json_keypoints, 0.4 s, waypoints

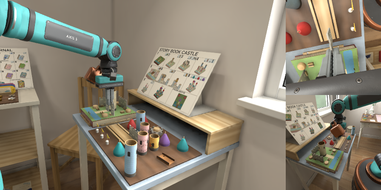R 432 264 132, 1 -2 -100, -96 -29 0, 3. Camera 335 -547 415, 28 91 -29, 96 -28 4
{"arm": {"points": [430.9, 265.4, 252.2, 442.8, 266.8, 132.2, 421.1, 260.2, 132.2]}}

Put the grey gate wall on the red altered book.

{"arm": {"points": [401.7, 379.3, 243.4, 414.6, 382.5, 123.5, 390.4, 375.2, 123.3]}}
